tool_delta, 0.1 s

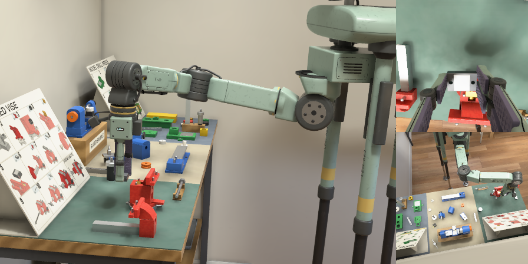R -174 451 1365, -1 100 0, 1 0 100, 43. Base. Camera 1355, 1 24 97, 100 -4 0

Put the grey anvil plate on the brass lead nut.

R469516497500499509491 B500500500
